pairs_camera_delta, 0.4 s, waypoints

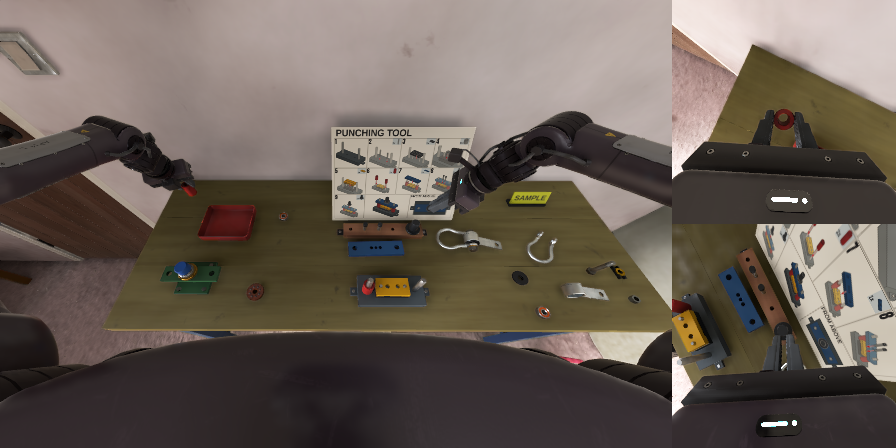R 276 -51 626, -39 36 85, 37 -78 50, 7. L -496 -130 739, -14 17 98, 94 -29 19, 28. Base. Head 0 57. Camera 653, 0 -54 -84

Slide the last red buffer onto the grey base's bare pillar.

R: position x=+0 y=+0 z=+1 grip=+2 | L: position x=+136 y=+31 z=-62 rotation rx=-0.2 ry=+10.2 rz=+15.7 grip=-28 | base forward=+0 left=+0 turn_left=+0.0 | head pan=+0.1 tilt=-0.1
